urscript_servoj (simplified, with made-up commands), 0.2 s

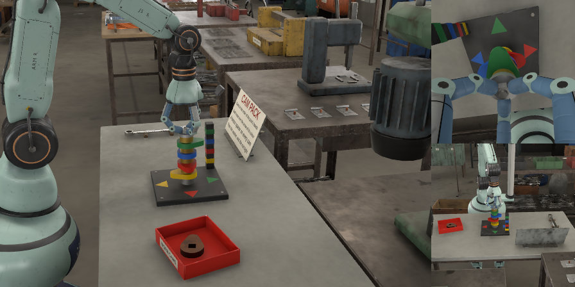R joints -13 -5 118 -3 56 143, 342 75 163, 0 0 -100, -63 -78 0, 15, tips 0 -16 131, 14 7 132, -12 9 132. Torso joints 162. Base. Camera 186 -1155 640, 17 91 -38, 98 -19 0
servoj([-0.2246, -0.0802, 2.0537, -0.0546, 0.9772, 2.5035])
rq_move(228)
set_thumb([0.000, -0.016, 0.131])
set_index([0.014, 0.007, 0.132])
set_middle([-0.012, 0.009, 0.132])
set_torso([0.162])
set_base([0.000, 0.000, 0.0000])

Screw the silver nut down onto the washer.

servoj([-0.2234, -0.0818, 2.0559, -0.0531, 0.9691, 2.4852])
rq_move(224)
set_thumb([0.000, -0.018, 0.132])
set_index([0.016, 0.008, 0.132])
set_middle([-0.014, 0.010, 0.132])
